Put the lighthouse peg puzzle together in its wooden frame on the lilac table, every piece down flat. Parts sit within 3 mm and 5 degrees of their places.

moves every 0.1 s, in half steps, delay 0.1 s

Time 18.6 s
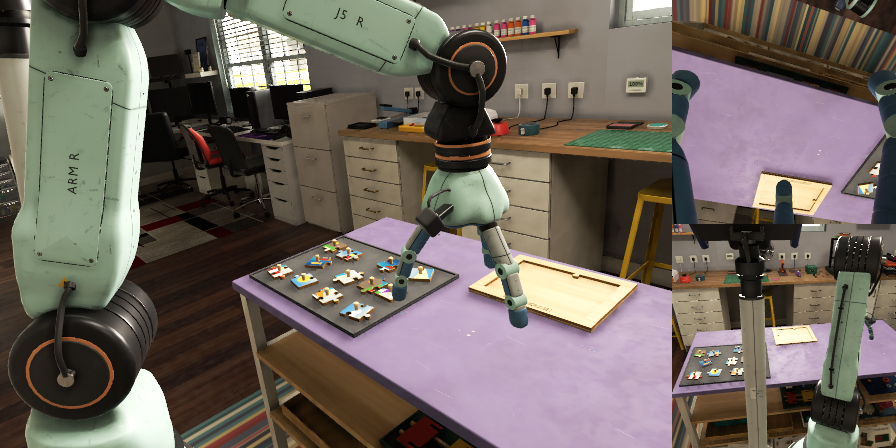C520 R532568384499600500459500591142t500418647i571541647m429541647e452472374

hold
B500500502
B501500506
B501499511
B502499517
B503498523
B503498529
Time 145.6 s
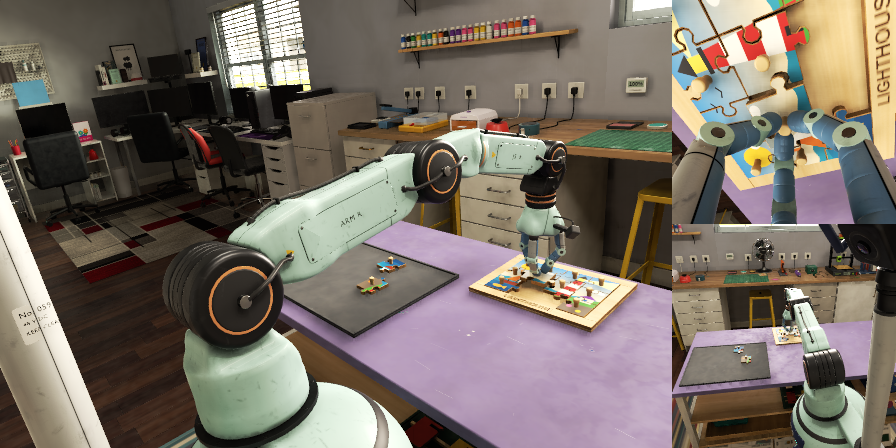C520 R598625499499600501401499516007t500489646i511506647m490506646e529547447

R500508500
R500510500
R500510500
R500510500
R500506500
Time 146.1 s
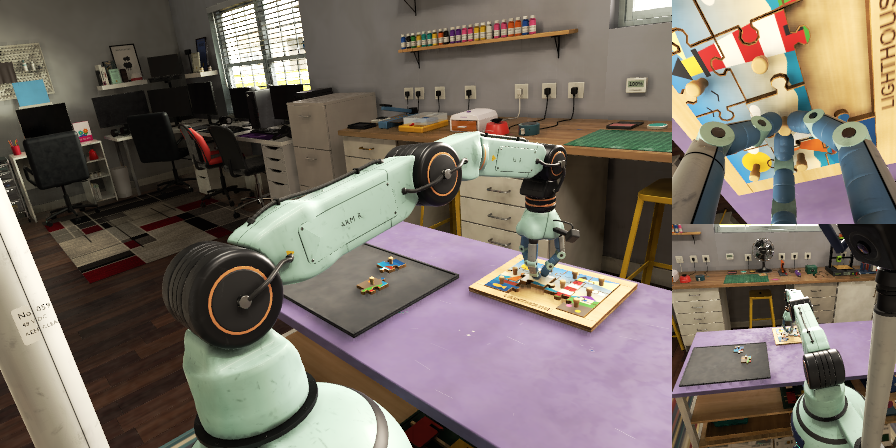C520 R598627499499600501401499516007t500489646i511506647m490506646e529549448

R500504500
hold
Rt500505498m506497497
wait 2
Rt500503499i496498498m503498499
Rt500500499i499500500m501500500
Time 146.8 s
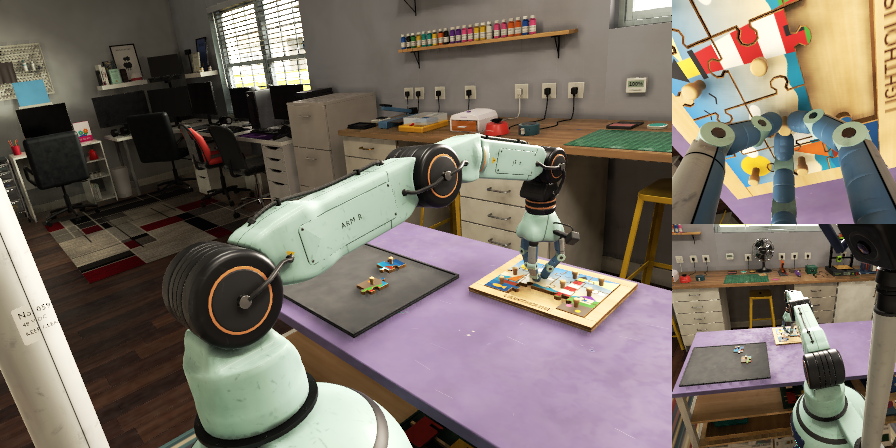C520 R598628499499600501401499516007t500489647i511506647m490506646e529549448

Rt500498500i502501500m499501500
Rt500496500i504502500m497502500
Rt500493500i506503500m494503500
Ri504502500m495503500
Rm497502500
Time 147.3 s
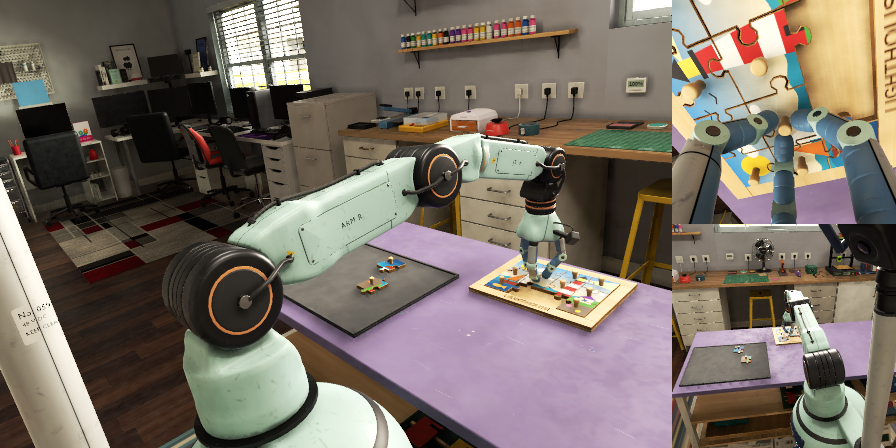C520 R598628499499600501401499516016t500485647i514508647m486508646e529549448

hold
R500494500
R500480500
R487464502500506500500
R463454508498520501500
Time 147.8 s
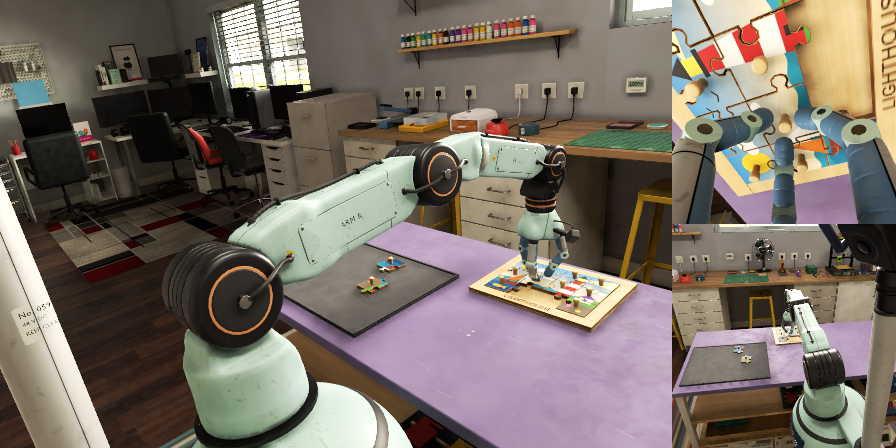C520 R598626499499600501401499516022t500481647i516509647m484510646e529548447

R431458515498534501500
R402478519500548500500
R383492522500558500500
R379498524499560503500
R379500524499562503500
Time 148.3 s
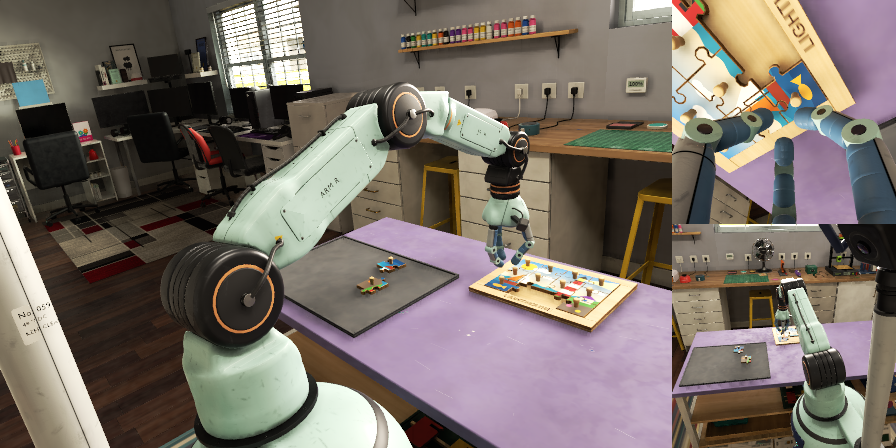C520 R577619503500600501413500550022t500481647i516509647m484510646e515522451

R381502523499562503500
R379502524499562503500
R379500524499562503500
R379500524498562501500
R381500523498562501500
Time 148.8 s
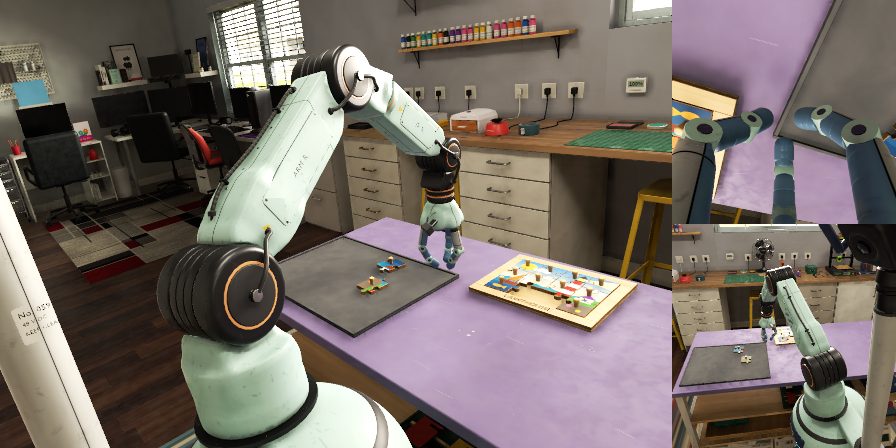C520 R545619510500600501455499589022t500481647i516509647m484510646e496507455

R384500524499562503500
R392500522499562503500
R406500519499554503500
R424504514501544502500
R446506512501528502500
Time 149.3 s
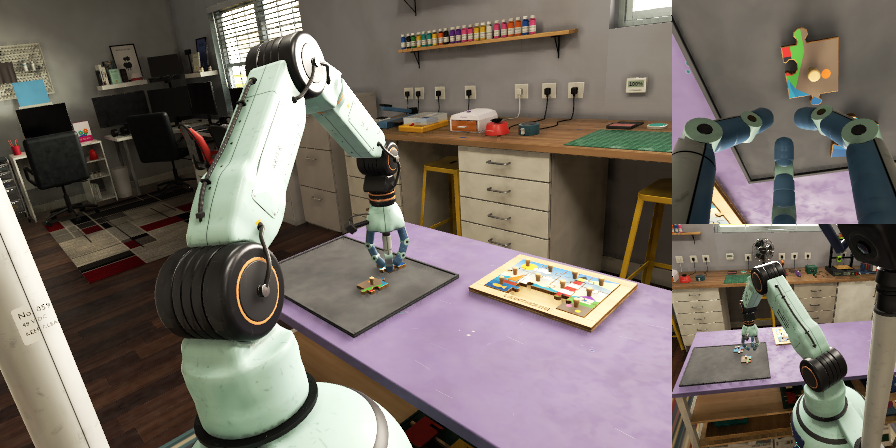C520 R514619516501600500510500600022t500481647i516509647m484510646e479501457

R465510507499512503500
R482510505
R494506501500500500500
hold
hold
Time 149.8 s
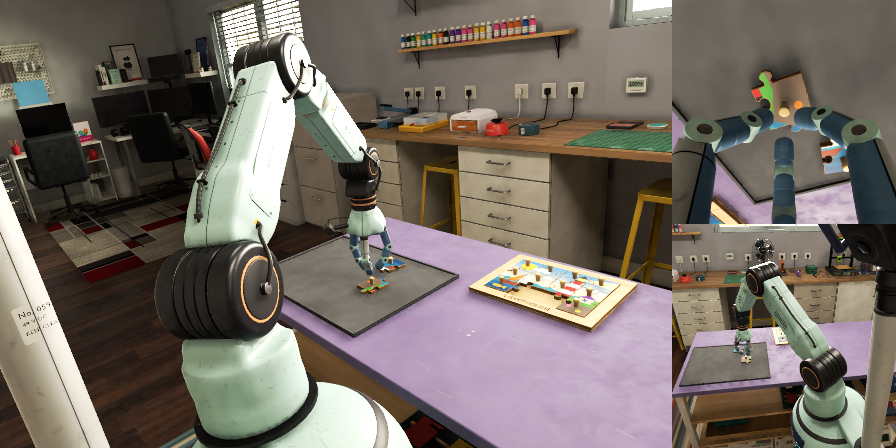C520 R506621517500600500523500597022t500481647i516509647m484510646e475501458

hold
R500510500
R500520500
R500528500
R501528502
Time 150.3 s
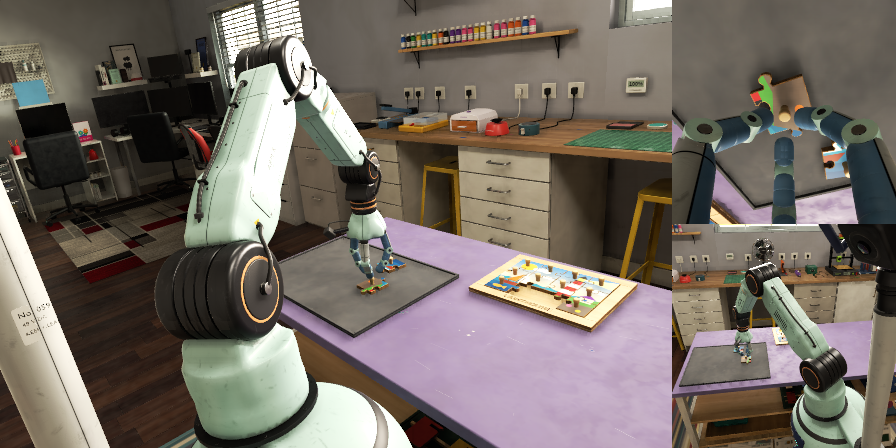C520 R506624517500600500523500597022t500481647i516509647m484510646e475502459

R501522502
R500516500
hold
hold
R500500500
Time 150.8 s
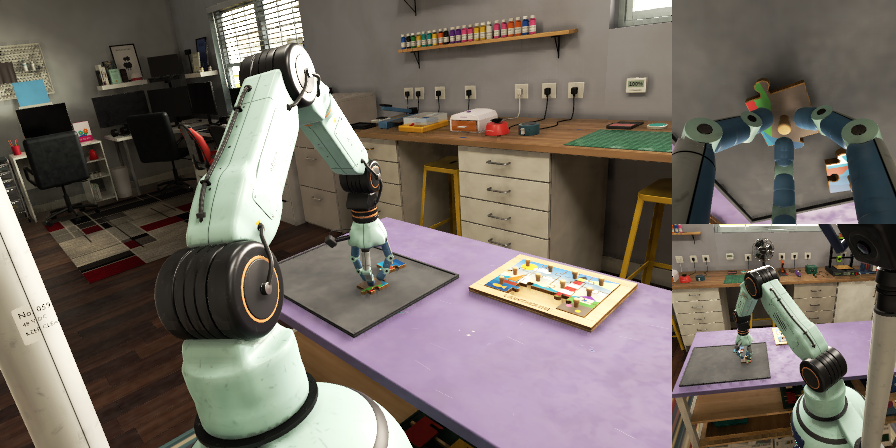C520 R506628517500600500523500597022t500481647i516509647m484510646e476505461

hold
Rt500505500i495498500m504498500
hold
Rt500505500i495497500m504498500
Rt500505500i495497500m504497500
Rt500505500i495497500m504497500
Rt500500499i499499499m504497500
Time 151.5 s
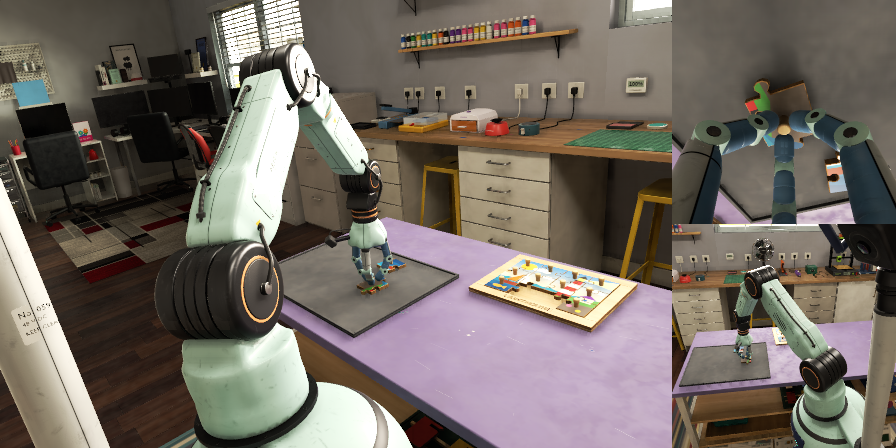C520 R506628517500600500523500597011t500487647i511507647m488507647e476505461

Rt500502499i496498498m503499499
Rt500506497i492495495m506496496
R500498500t500505498i493496497m504498497
R500484500
R505466497500498500500i495497497
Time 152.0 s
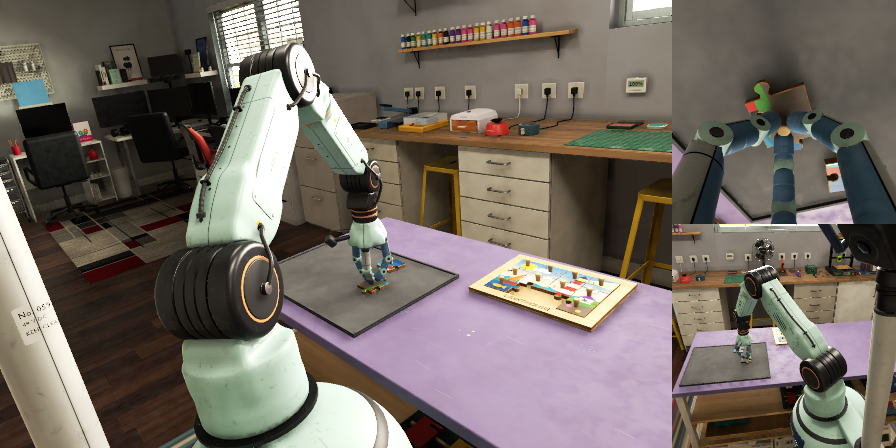C520 R506628517500600500523500597008t500488647i510506647m489506647e476505461

R528448488500488500500
R555442476500474500500i495496497
R589460463500458500500
R611486454500444500500i494496497m505497497
R620498450500440500500t500505498m506497497
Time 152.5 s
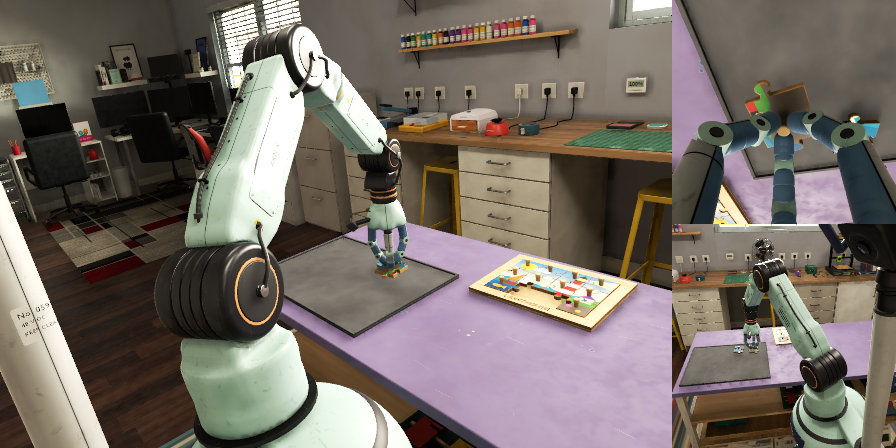C520 R521616511500600500498500600008t500488646i510506647m489506646e480499455

R620500450499440498500i493495496
R620500450499438498500
R620500450499438498500m506496497
R620500450499440498500
R622500449499438498500
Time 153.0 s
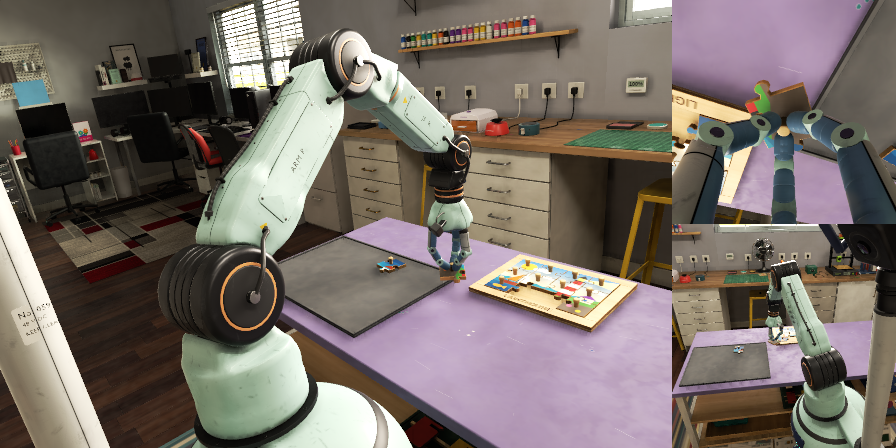C520 R553616497499600500444499583008t500488647i510506647m489506646e498503449

R620500450501438497500
R618502450501438497500
R613502453499438498500
R604506458499442498500
R583522464501452497500
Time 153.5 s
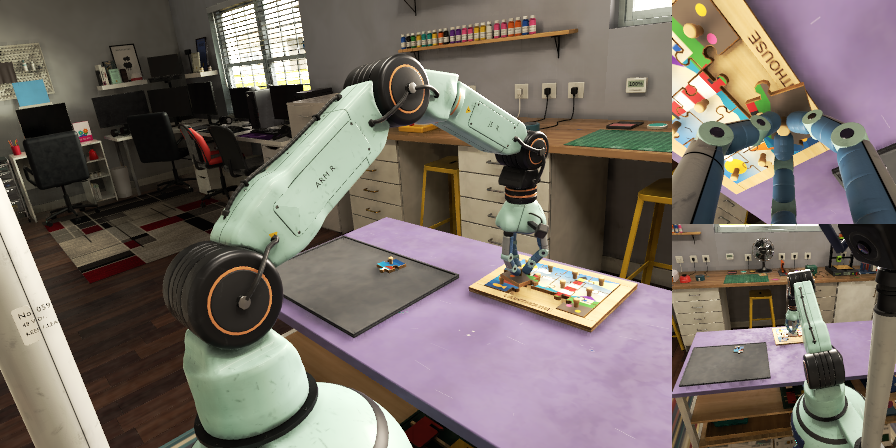C520 R585616484499600500407499538008t500488647i510506647m489506646e517514443

R557536475501464497500
R530536489499480498500
R510528497
R500516500
hold
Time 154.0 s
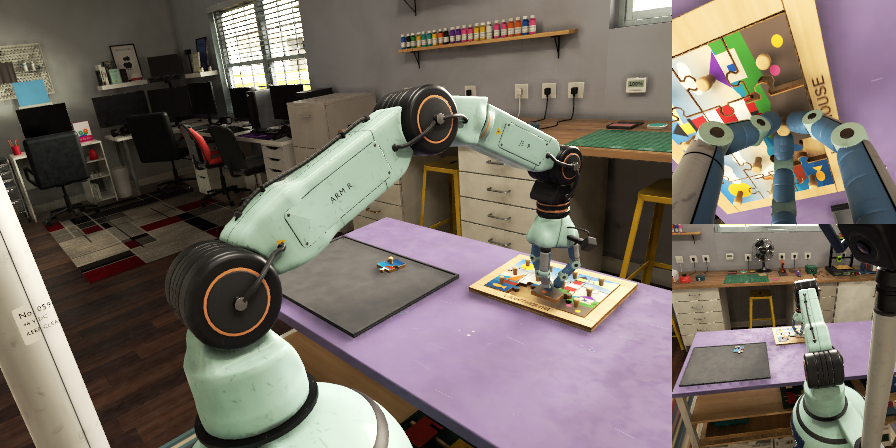C520 R596624479500600500401500516008t500488647i510506647m489506646e527526440

hold
hold
R499502503498500496500
R497504504495498496500
R496504502495498496500
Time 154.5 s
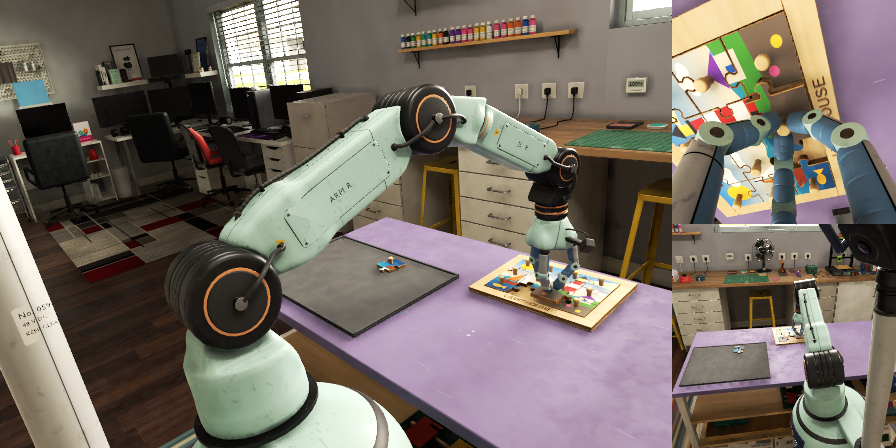C520 R596625479501600499401501516008t500488647i510506647m489506646e526525441

hold
R499504498
R500506500
R500508500
R500510500
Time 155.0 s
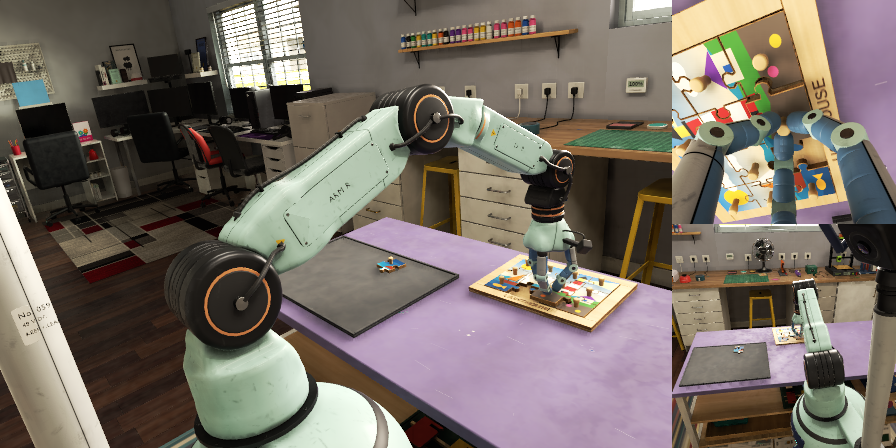C520 R596626479503600497401503516008t500488647i510506647m489506646e526526442

R502510499t500506497m506497497
R502510499
R500506500
R500504500
R500502500
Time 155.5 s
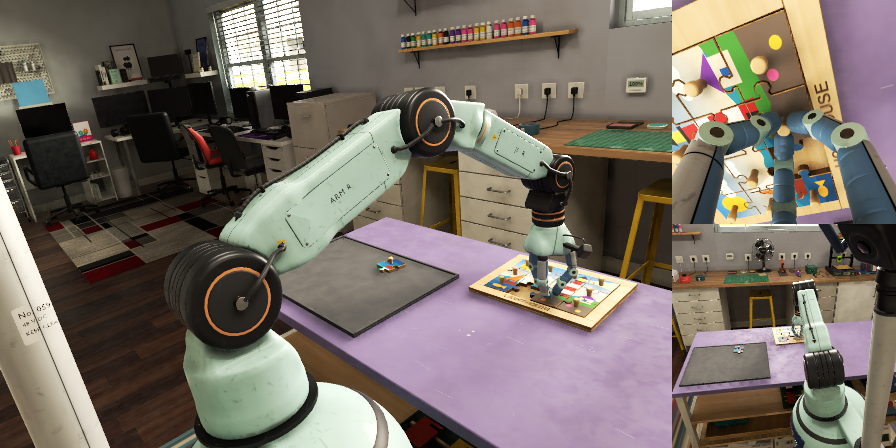C520 R596628479503600497401503516007t500489646i510506647m490506646e526527442

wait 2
Rt500503498i497497498m503498498
Rt500501500i499500500m501500500
Rt500498500i502501500m498501500
Rt500496500i504502500m496502500
Rt500493500i507504500m494503500
Ri505503500m496503500
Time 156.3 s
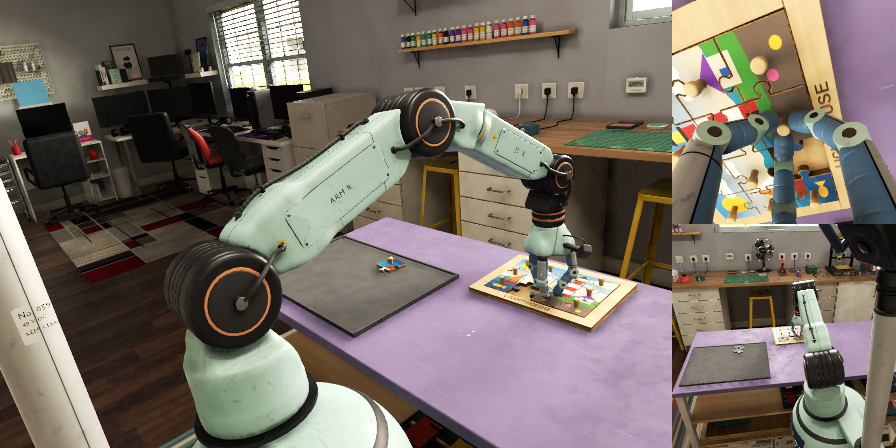C520 R596628479503600497401503516012t500486647i512507647m488507646e526527442

Rt500497500
hold
R500492500
R500476500
R487462509501498502500
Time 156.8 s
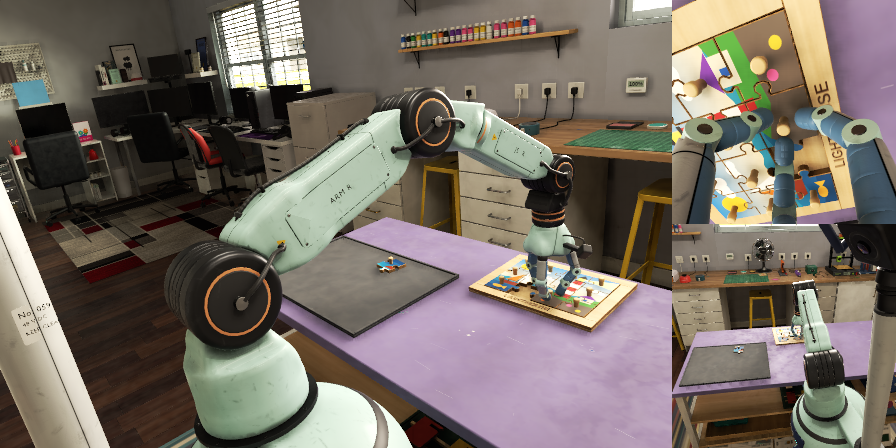C520 R596628479503600497401503516022t500481647i517510647m484510646e526527442

R464454530501496502500
R439462552500492500500
R415480571500486500500
R404494581499482503500
R402500584499482503500
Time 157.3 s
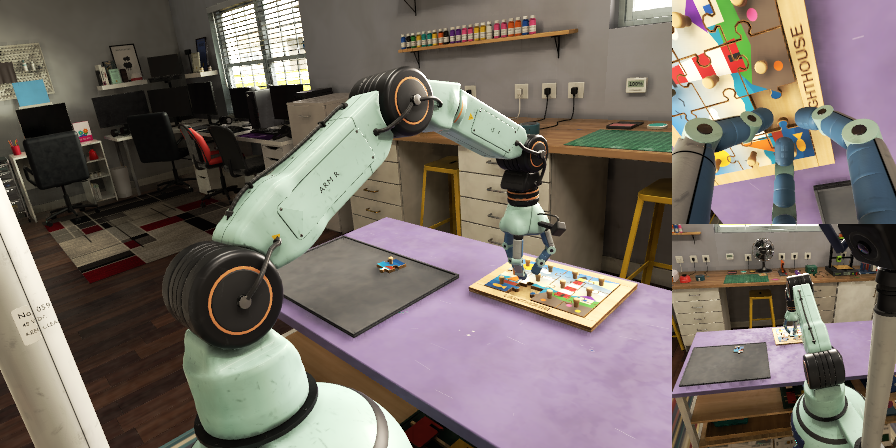C520 R584619489503600498400503509022t500481647i517510647m484510646e517518446

R402500581501484502500
R402500581503484501500
R401500582502482504500
R401500582502482504500
R404500581501484502500
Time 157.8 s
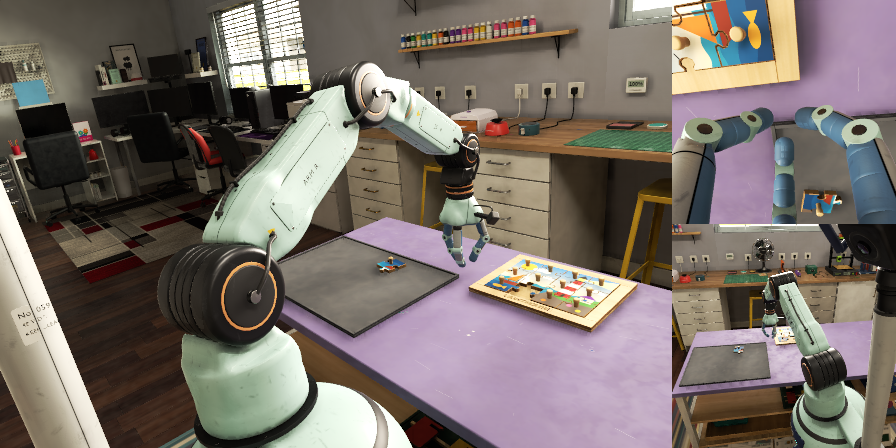C520 R557619512501600498400501493022t500481647i517510647m484510646e503516457

R402500581501484502500
R405500578501482502500
R410500573503482501500
R423502564503486501500
R437504553501490502500
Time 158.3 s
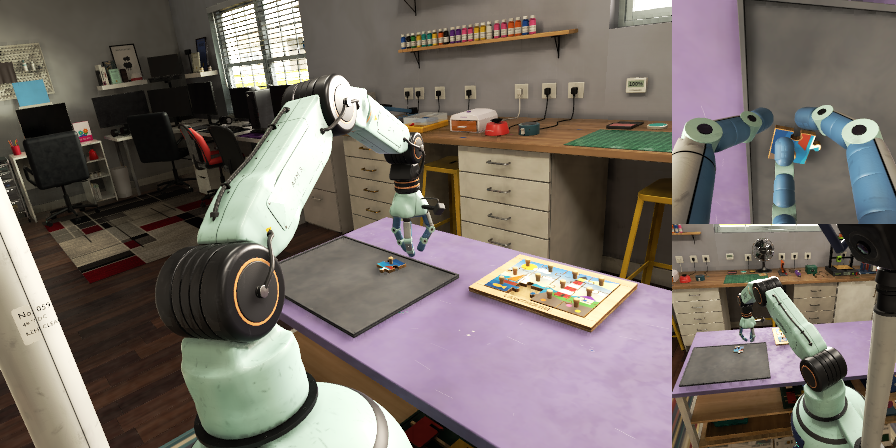C520 R531619534501600499403501477022t500481647i517510647m484510646e490519466

R455506539501492502500
R472510524
R486510512
hold
hold
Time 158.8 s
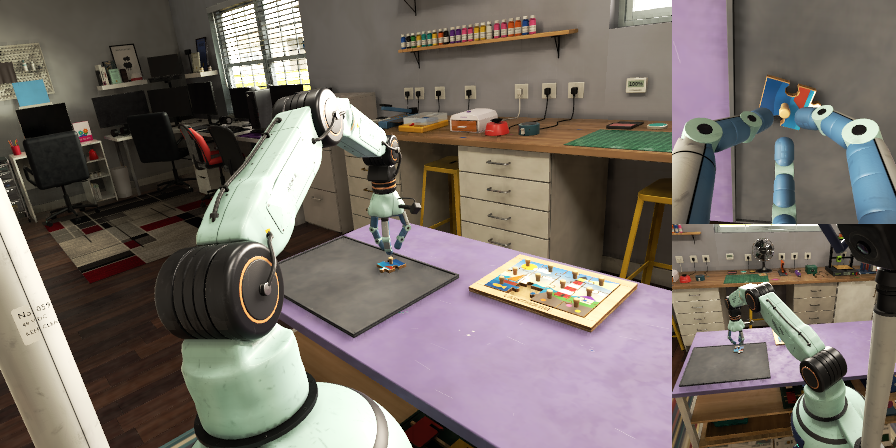C520 R520621543500600500404500471022t500481647i517510647m484510646e485524470

hold
R500510500
R500522500
R500528500
R500530500
R500524500
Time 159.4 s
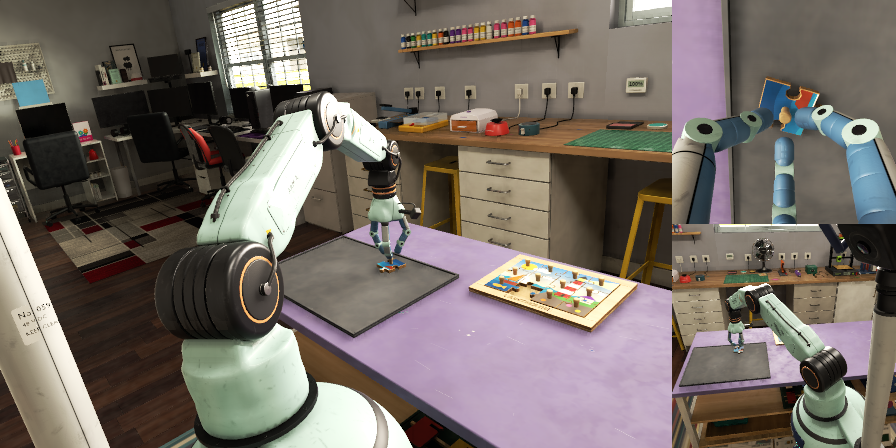C520 R520624543500600500404500471022t500481647i517510647m484510646e485526471

R500516500
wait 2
R500500500
hold
Rt500505500i495497499m504497500
hold
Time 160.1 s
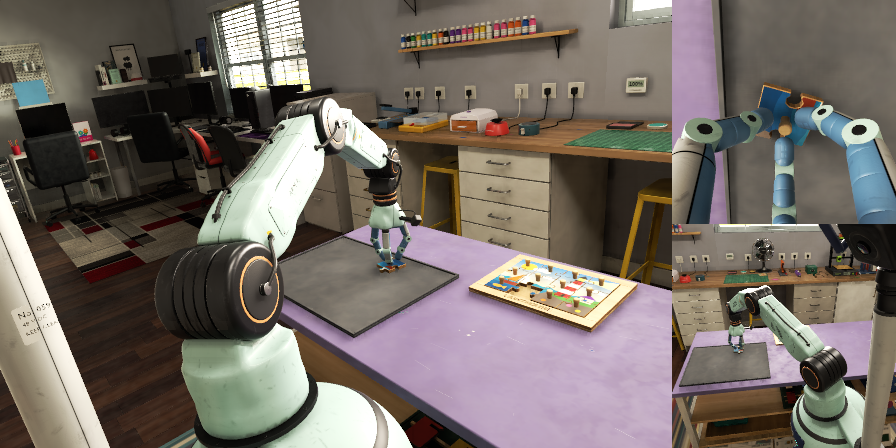C520 R520628543500600500404500471022t500481647i517510647m484510646e485528472

Rt500505500i495497500m504497500
Rt500505500i496498500m504497500
Rt500505500i496498500m504498500
Rt500505500i495497500m505498500
Rt500502498i497498498m503498498
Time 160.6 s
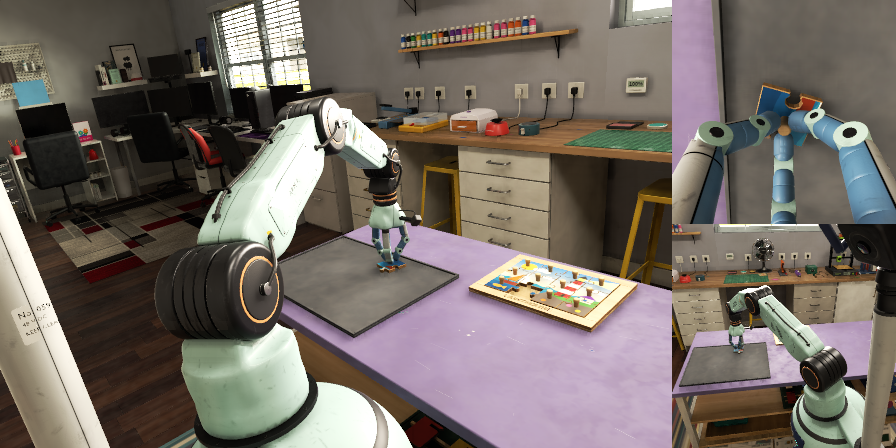C520 R520628543500600500404500471009t500488647i511506647m489506647e485528472

Rt500505496i493496495m507496495
Ri493496495
R500494500
R500484500500502500500t500505498
R502470499500516500500
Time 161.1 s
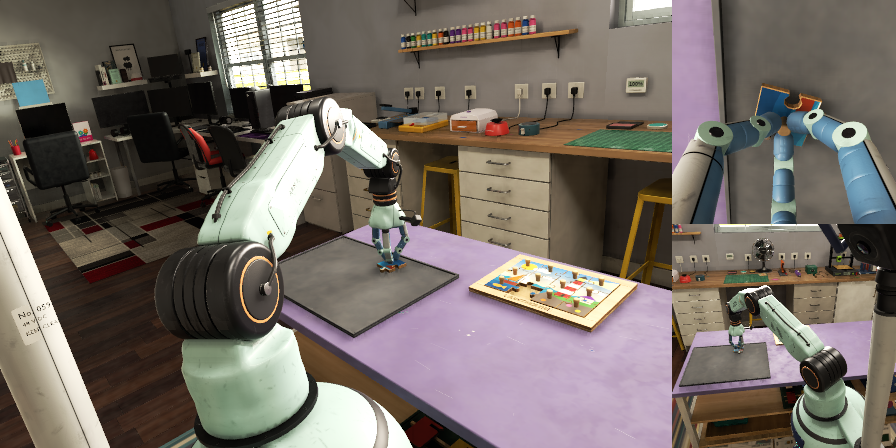C520 R520628543500600500404500471007t500489646i510506646m489506646e485528472

R506458495500532500500
R522454482500548500500
R540458468501564502500
R555474458501570502500
R565490451498570501500
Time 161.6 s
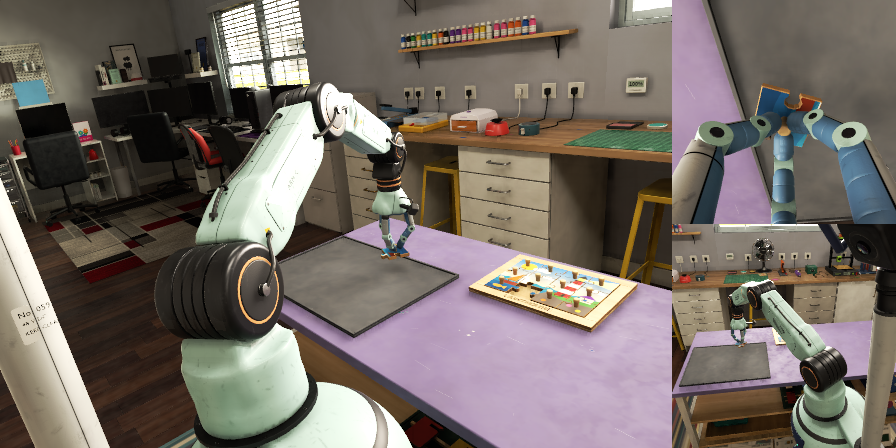C520 R524618539500600500400500507007t500489646i510506646m489506646e487521468

R566498448498570501500
R566498448500570500500
R568500445500570500500
R567502446498570501500
R567500447498572501500
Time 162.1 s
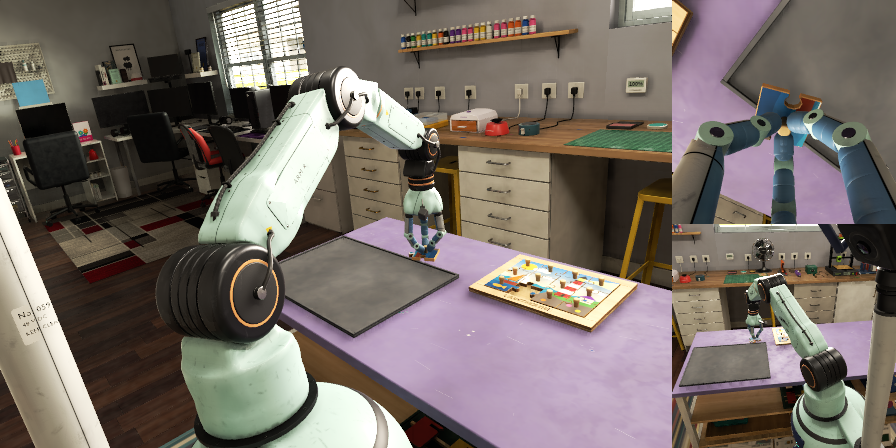C520 R542616525500600501426499567007t500489646i510506646m489506646e495516461

R567500447499570498500
R567500447499570498500
R567500447500570500500
R567500447500570500500
R567500447500572500500
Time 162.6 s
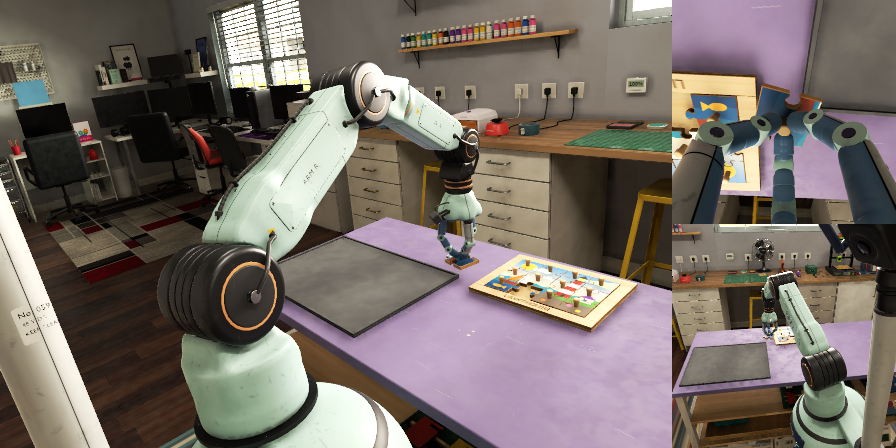C520 R560616511500600500484500599007t500489646i510506646m489506646e505515455

R567500447500570500500
R566500448498570501500
R560502451498570501500
R554506457499570498500
R544514464499570498500
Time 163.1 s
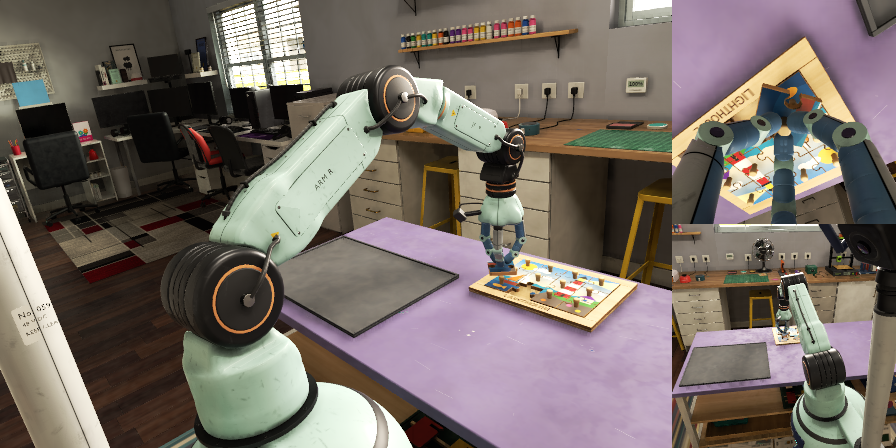C520 R578616496499600500550501587007t500489646i510506646m489506646e515518448

R536522473500568500500
R523526484500556500500
R512528492500540500500
R504522495502522499500
R502514499
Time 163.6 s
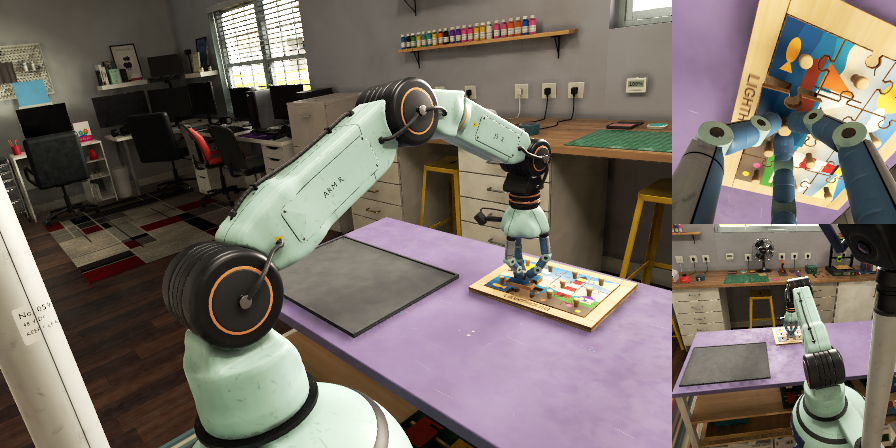C520 R587622490499600499588501547007t500489646i510506646m489506646e521523446

R500506500
hold
R500500500
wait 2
R500504500498502501500
R501508502
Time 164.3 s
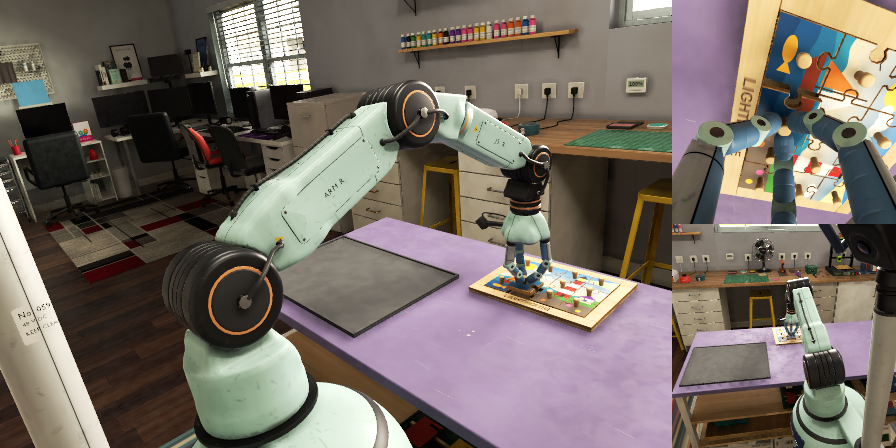C520 R587624490500600500589500545007t500489646i510506646m489506646e521524446

R501510502501502502500
R498508501
R500508500
R500508500
R500510500
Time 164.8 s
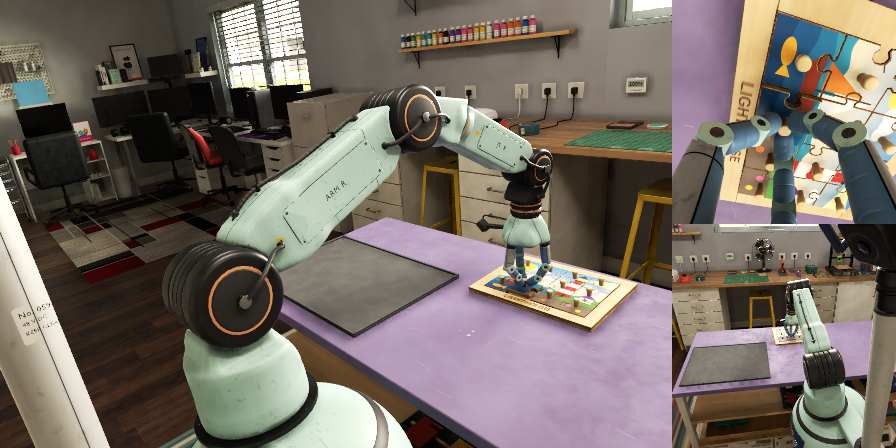C520 R587626490499600500590501543007t500489646i510506646m489506646e522526446

R500510500
R500510500
hold
R500502500
hold
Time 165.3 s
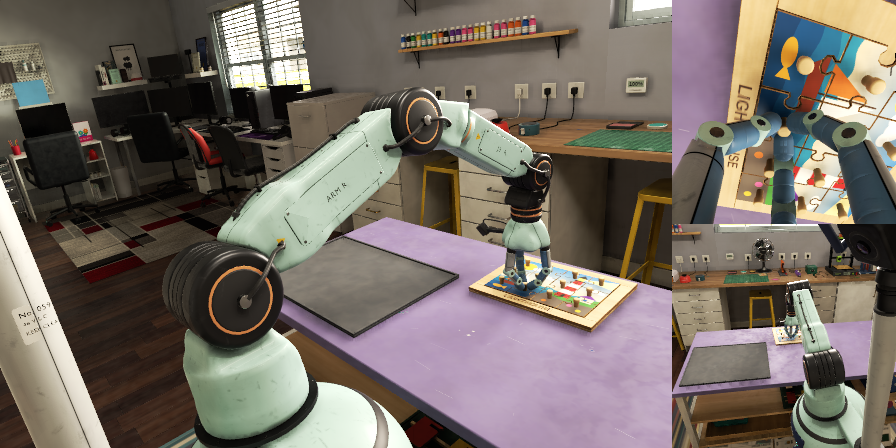C520 R587628490499600500590501543007t500489646i510506646m489506646e522527446

hold
R500500500
Rt500504498i495498498m505497498
Rt500501499i498499499m502499499
Rt500499500i501500500m499501500
Rt500497500i503502500m497502500
Rt500495500i504503500m496503500
Rt500483500i515509500m485509500
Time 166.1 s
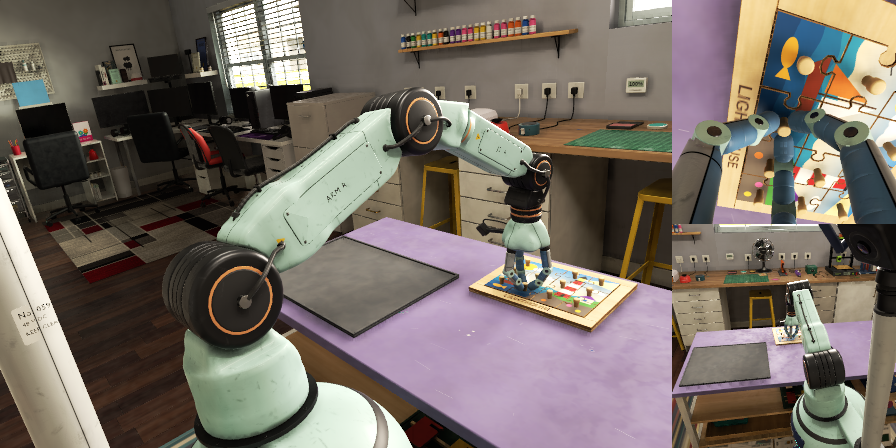C520 R587628490499600500590501543012t500486646i512507646m487507646e522527446

Rm488507500
hold
hold
hold
R500498500
R500486500
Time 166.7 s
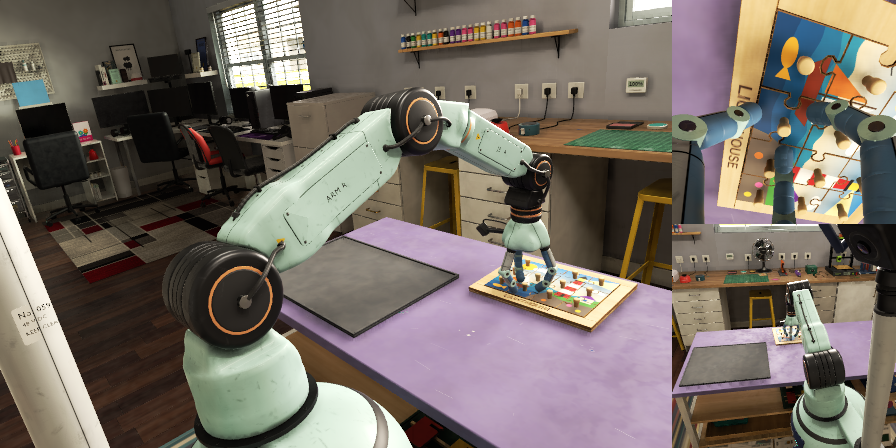C520 R587628490499600500590501543044t500470646i526515646m475515646e522527446

R500470500
R496448497
R492430493
R480416483
R466408473
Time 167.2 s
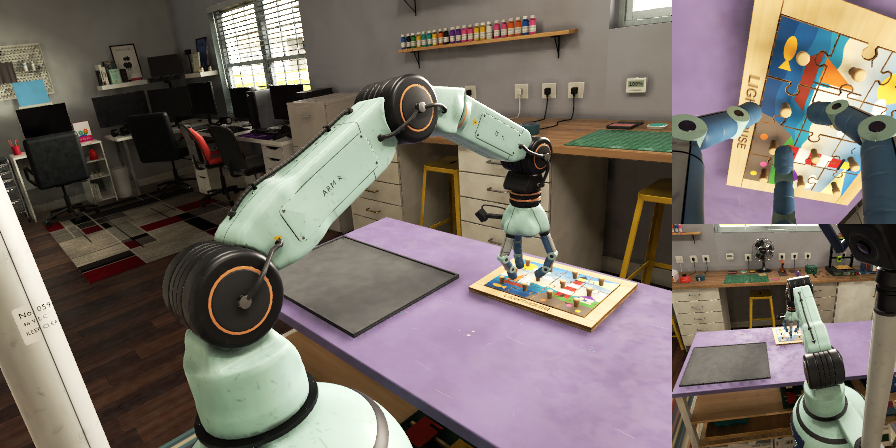C520 R586618489499600500590501543044t500470646i526515646m474515646e520520445

R459410467
R457422468
R464440474
R475460481
R488480490
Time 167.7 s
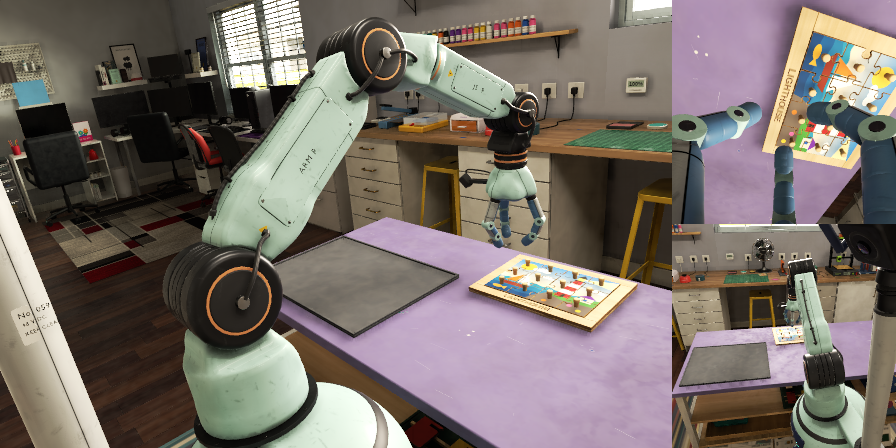C520 R576596482499600501590500543044t500470646i526515646m474515646e508500437

hold
R500500500
hold
hold
hold
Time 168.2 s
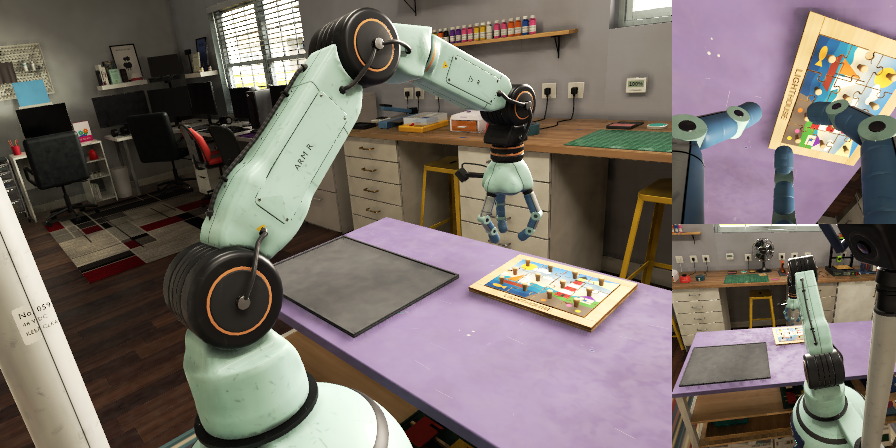C520 R575593480499600500590501543044t500470646i526515646m474515646e507498436

hold
hold
hold
hold
hold
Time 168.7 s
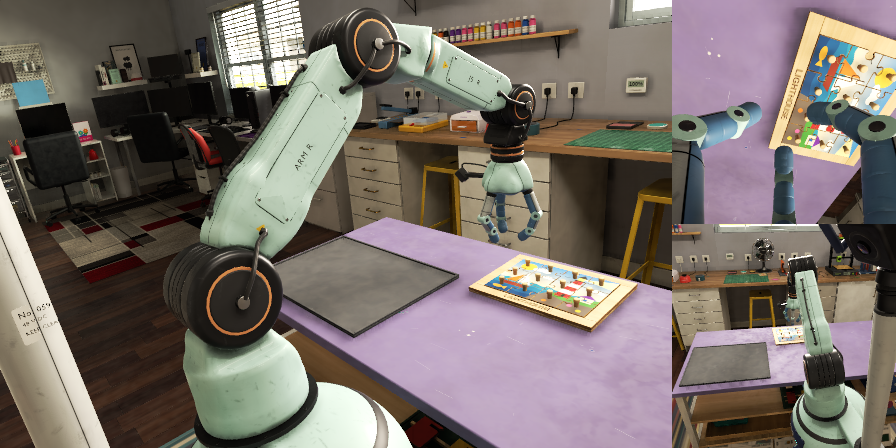C520 R575593480499600500590501543044t500470646i526515646m474515646e507498436

hold
hold
hold
hold
hold
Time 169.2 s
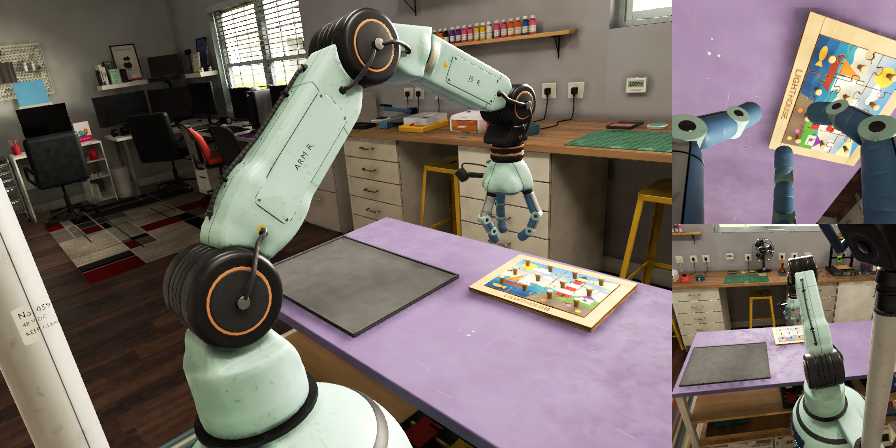C520 R575593480499600500590501543044t500470646i526515646m474515646e507498436

done
